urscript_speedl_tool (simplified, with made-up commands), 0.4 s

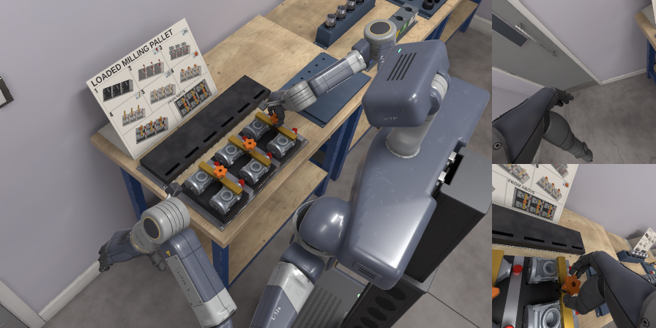R 135 1110 998, 0 100 0, -29 0 96, 39, tips 14 19 124, 24 74 125, 6 74 125, -10 42 57, -22 41 52. L -213 944 413, 8 99 -13, 97 -10 -24, 96, tips 15 12 123, 21 -106 124, 4 -106 125, -13 -107 122, -28 -104 102. Base. Camera 1215, 3 81 59, 100 -3 0

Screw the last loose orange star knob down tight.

right: speedl(in_tool([-0.002, -0.002, -0.001, 0.01, -0.02, -1.90]), a=5)
right: rq_move(141)
right: set_thumb([0.000, 0.000, 0.000])
right: set_index([0.000, 0.003, 0.000])
right: set_middle([0.000, 0.000, 0.000])
right: set_ring([0.000, -0.004, 0.014])
right: set_little([-0.001, -0.004, 0.007])
left: speedl(in_tool([0.001, 0.003, -0.001, 0.00, 0.00, 0.00]), a=5)
left: rq_move(0)
left: set_thumb([0.000, 0.000, 0.000])
left: set_index([0.000, 0.000, 0.000])
left: set_middle([0.000, 0.000, 0.000])
left: set_ring([0.000, 0.000, 0.000])
left: set_little([0.000, 0.000, 0.000])
set_base([0.000, 0.000, 0.000])
